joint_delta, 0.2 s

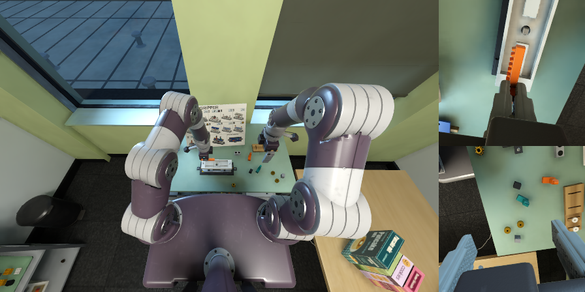R joints 4 -1 37 109 0 34 -94, 363 -211 315, 0 0 -100, 100 0 0, 94. L joints -17 42 26 98 -2 13 -70, 412 82 144, 1 1 -100, -100 -1 -1, 7. Torso joints 833. Base. Head 0 58. Camera 11 -1 915, 53 0 -85, 0 -100 0

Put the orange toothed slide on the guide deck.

R500501500499500500500501 L457510515506510474526493 B500500500
